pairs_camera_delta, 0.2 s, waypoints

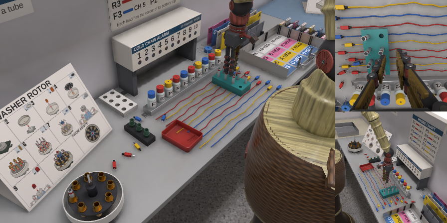R 272 -186 1352, 0 76 65, -68 48 -56, 24. Base. Camera 871, 0 -76 -65

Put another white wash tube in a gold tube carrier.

position x=+20 y=-4 z=+22 rotation rx=+0.5 ry=+0.3 rz=-0.4 | base forward=+0 left=+0 turn_left=+0.0
